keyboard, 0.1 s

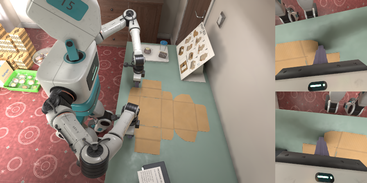R 5 914 389, -1 100 -6, 11 6 99, 0. L 44 914 771, 0 100 6, 11 -6 99, 0. Base. Camera 927, 4 78 62, 100 -5 0

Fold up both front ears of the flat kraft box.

R> r3 w2 L> r3 s3
